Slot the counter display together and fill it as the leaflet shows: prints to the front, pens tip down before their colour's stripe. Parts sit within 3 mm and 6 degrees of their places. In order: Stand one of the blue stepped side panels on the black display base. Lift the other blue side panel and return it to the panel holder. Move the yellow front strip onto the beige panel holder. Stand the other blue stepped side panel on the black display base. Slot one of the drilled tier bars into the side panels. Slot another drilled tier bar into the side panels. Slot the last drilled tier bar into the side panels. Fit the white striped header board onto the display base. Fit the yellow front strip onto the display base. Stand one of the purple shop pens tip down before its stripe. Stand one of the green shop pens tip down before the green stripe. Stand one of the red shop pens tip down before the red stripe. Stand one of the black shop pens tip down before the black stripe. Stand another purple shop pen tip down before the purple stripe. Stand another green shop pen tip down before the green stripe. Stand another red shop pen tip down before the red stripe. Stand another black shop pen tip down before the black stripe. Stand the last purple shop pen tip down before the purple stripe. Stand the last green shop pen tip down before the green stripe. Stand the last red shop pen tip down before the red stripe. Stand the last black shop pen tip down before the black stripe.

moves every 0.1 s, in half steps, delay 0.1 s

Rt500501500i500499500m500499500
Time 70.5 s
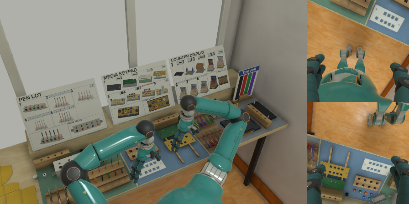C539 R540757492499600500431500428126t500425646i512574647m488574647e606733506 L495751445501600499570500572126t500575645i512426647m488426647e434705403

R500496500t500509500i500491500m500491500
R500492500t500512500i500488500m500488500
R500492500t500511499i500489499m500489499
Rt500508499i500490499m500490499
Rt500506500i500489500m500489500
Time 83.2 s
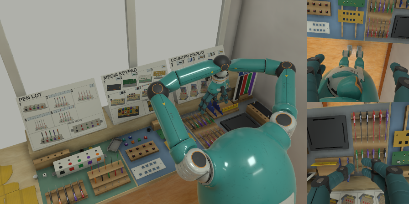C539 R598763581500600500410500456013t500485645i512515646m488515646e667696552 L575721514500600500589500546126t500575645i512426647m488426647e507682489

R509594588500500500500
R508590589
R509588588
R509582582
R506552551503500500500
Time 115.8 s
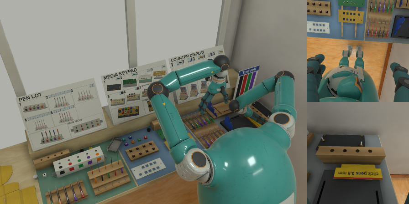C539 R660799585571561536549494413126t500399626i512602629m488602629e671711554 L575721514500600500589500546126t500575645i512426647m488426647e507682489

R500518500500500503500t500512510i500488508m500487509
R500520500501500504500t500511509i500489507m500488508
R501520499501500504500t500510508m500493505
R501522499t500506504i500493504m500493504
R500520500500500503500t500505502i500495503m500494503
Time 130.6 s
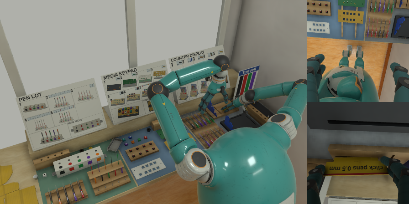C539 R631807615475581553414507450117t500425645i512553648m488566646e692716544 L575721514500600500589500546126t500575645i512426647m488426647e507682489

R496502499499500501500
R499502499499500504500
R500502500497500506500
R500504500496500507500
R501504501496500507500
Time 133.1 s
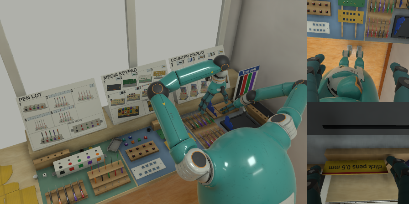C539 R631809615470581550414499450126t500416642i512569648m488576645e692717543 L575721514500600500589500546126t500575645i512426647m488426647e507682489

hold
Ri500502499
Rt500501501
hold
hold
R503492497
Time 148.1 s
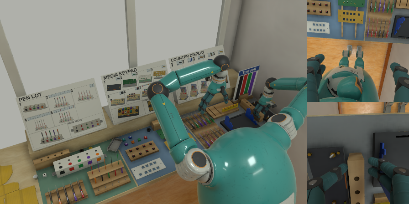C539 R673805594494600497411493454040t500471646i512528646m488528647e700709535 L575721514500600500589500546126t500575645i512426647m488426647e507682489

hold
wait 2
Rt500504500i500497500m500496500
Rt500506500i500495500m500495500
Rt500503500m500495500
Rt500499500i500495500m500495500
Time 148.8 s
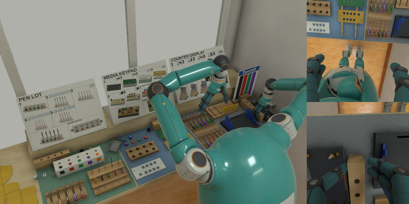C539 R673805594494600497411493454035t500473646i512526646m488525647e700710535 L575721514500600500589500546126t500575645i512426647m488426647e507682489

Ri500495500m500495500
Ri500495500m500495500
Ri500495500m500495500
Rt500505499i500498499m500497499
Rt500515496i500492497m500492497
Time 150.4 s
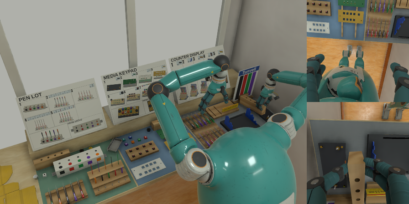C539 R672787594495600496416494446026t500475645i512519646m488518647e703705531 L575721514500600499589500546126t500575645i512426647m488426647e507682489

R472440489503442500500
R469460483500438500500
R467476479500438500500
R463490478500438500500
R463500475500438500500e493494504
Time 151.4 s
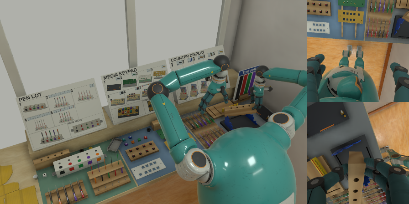C539 R652778582501600495517495402026t500476645i512521647m488517646e701701531 L575721514500600500589500546126t500575645i512426647m488426647e507682489

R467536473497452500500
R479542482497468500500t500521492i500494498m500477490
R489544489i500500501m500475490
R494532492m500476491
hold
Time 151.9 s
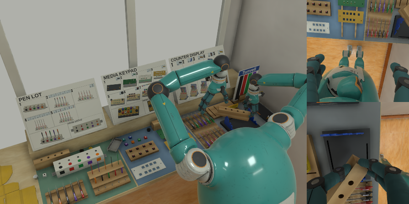C539 R647788577503600494544494410021t500478644i512509644m488523648e699704535 L575721514500600499589500546126t500575645i512426647m488426647e507682489

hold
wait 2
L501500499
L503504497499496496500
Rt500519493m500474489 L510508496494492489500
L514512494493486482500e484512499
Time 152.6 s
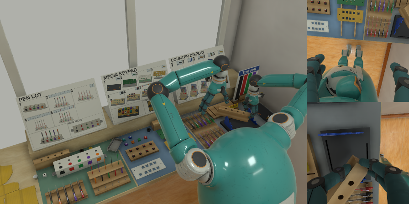C539 R646788577503600494543494410021t500479644i512510644m488524648e699704535 L575721514502600499588499547126t500575645i512426647m488426647e507683489

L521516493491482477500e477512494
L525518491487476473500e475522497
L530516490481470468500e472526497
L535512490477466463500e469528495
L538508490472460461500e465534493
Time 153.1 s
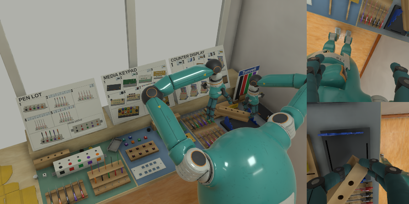C539 R646789577503600494543494410021t500479644i512510644m488524648e699704535 L584726511529595489572485567126t500575645i512426647m488426647e501688489

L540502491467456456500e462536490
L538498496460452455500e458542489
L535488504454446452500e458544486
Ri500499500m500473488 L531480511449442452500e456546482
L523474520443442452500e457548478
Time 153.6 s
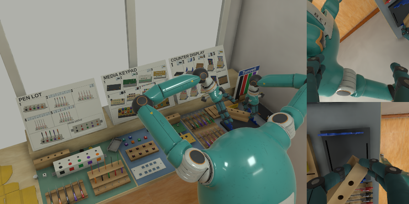C539 R646789577503600494543494410021t500479644i512510644m488524648e699704535 L595724511571568483528495596126t500575645i512426647m488426647e491698486

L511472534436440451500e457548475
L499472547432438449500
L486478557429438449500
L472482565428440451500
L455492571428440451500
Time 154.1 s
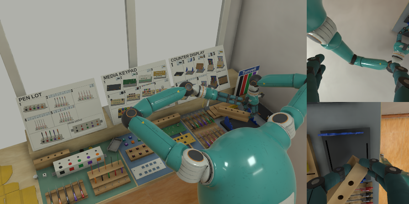C539 R646788577503600494543494410021t500479644i512510644m488524648e699704535 L596716523597522506483555581126t500575645i512426647m488426647e479710479

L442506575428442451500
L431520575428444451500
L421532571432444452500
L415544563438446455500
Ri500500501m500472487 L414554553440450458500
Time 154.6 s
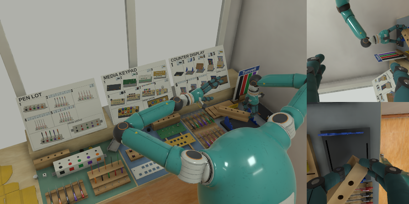C539 R646788577503600494543494410021t500479644i512510644m488524648e699704535 L578720545585498553492598516126t500575645i512426647m488426647e471721468

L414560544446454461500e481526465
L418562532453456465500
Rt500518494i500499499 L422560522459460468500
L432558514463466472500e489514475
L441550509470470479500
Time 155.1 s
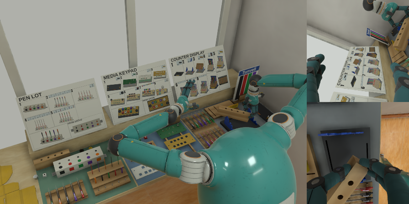C539 R646788577503600494543494410022t500478644i512511645m488523647e699704535 L555737555557506582529592474126t500575645i512426647m488426647e466730459

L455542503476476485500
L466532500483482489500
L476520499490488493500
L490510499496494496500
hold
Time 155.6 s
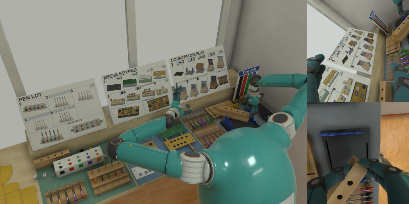C539 R646788577503600494543494410022t500477645i512510645m488523647e699704535 L544747556542514589546582465126t500575645i512426647m488426647e464732454

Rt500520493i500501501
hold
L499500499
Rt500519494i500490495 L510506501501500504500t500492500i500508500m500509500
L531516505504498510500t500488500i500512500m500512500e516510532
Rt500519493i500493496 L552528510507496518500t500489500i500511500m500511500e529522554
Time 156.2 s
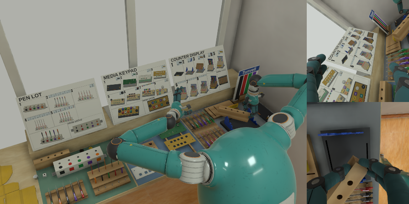C539 R646788577503600494543494410021t500477645i512508644m488522647e699704535 L546748556542515590544583466121t500570646i512431647m488432647e464733455

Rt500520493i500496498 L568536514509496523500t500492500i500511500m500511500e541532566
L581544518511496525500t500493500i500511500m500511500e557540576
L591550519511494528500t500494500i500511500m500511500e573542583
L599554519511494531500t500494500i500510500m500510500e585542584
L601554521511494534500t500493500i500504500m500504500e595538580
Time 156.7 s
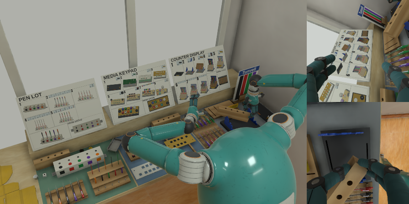C539 R646788577503600495543494410021t500477645i512508644m488522647e699704535 L568760561534515593525594476091t500557646i512449647m488449647e478742474

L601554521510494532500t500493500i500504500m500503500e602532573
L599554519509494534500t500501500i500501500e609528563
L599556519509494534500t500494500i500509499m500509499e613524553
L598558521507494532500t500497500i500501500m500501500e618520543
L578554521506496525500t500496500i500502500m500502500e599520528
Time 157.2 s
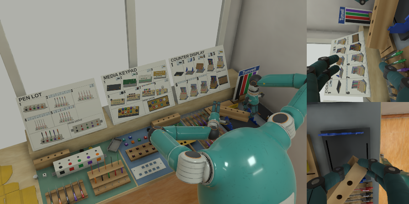C539 R646788577503600495543494410021t500477645i512508644m488522647e699704535 L593773567525515596497599485079t500551646i512455647m488455647e507751493

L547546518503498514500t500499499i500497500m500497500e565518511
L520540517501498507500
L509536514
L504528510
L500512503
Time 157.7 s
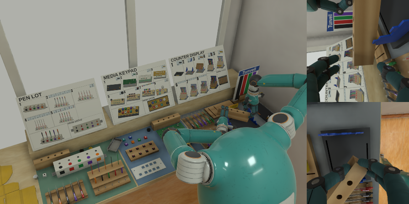C539 R646788577503600495543494410021t500477645i512508644m488522647e699704535 L605786572520515597484598488076t500547645i512455647m488455647e524756496

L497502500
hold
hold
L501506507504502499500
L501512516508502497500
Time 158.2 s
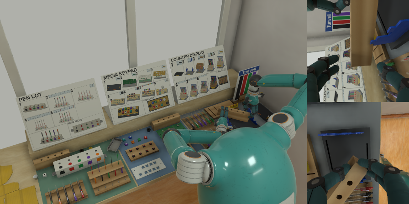C539 R646788577503600495543494410021t500477645i512508644m488522647e699704535 L605788573521515597484598488076t500547645i512454646m488454646e525757496

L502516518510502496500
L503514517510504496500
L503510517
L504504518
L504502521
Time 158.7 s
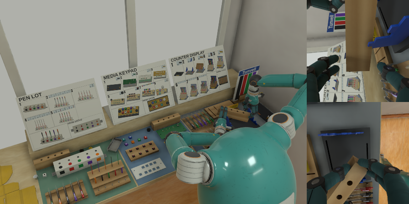C539 R646788577503600495543494410021t500477645i512508644m488522647e699704535 L606791578523507597486599496076t500547645i512454646m488454646e528761494

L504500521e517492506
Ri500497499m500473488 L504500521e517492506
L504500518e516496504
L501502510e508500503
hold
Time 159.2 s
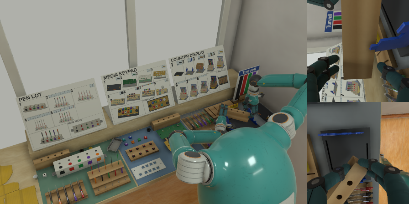C539 R646788577503600495543494410021t500477645i512508644m488522647e699704535 L608792584523507597486599496076t500547645i512454646m488454646e532760495

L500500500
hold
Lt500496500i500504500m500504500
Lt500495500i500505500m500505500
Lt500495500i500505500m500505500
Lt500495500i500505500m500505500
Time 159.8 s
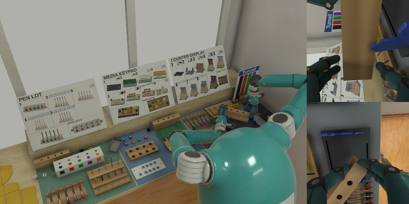C539 R646788577503600495543494410021t500477645i512508644m488522647e699704535 L608792584523508597486599496069t500544645i512458646m488458646e532760495

Lt500495500i500505500m500505500
Lt500495500i500505500m500505500
Lt500495500i500505500m500505500
Lt500495500i500505500m500505500
Lt500495500i500505500m500505500
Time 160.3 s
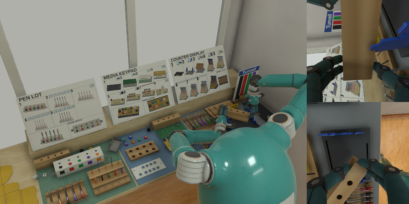C539 R646788577503600495543494410021t500477645i512508644m488522647e699704535 L608792584523508597486599496055t500537645i512465647m488465647e532760495

Lt500495500i500501500m500501500
Li500504499m500504499
Lt500487497i500511498m500511498
Lt500478494i500518496m500518496
Lt500477493i500519496m500519496
Lt500476492i500520495m500520495
hold
Ri500498499 Lt500476493
hold
L499498499
R499498499500500500500
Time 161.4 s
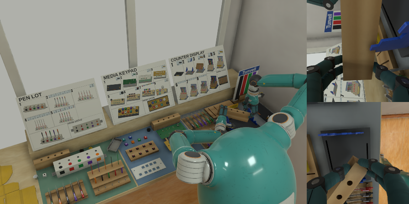C539 R646788577503600494543494410021t500477645i512508644m488522647e699704535 L608792584523507597486599496048t500533645i512467646m488467646e532760495

hold
Rm500472487
hold
R500498500500500500500
hold
R500500497i500499499m500471486
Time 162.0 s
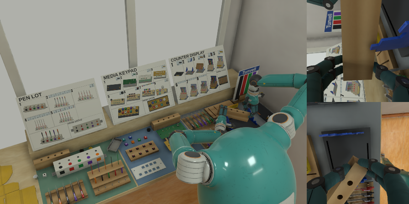C539 R646788578502600495541495409021t500477645i512508644m488522646e699704535 L608792584523507597487599496048t500533645i512467646m488467646e532760495

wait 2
Ri500499500m500473488
Rt500511496m500484494
Rt500501500i500499500m500498500
Rt500499500i500501500m500501500
Rt500498500i500503500m500502500
Rt500497500i500504500m500503500
Rt500494500i500513501m500506500
